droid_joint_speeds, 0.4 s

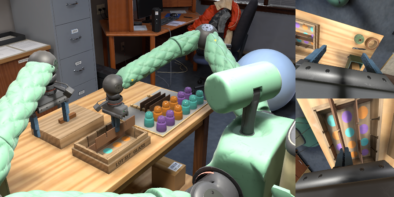R joints 123 36 -116 117 -69 74 -16, 655 -80 122, 0 0 -100, 100 -3 0, 3. L joints 127 57 -98 115 118 -103 60, 610 278 326, 0 0 -100, 0 100 0, 110. Torso joints 490. Base. Camera -214 875 883, 53 -73 -43, -81 -58 -2

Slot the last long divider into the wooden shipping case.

[-0.05, 0.00, -0.02, 0.02, -0.06, -0.04, 0.03, 1.00, 0.00, 0.00, 0.00, 0.00, 0.00, 0.00, 0.00, 0.00, 0.000, 0.000, 0.000, 0.000]
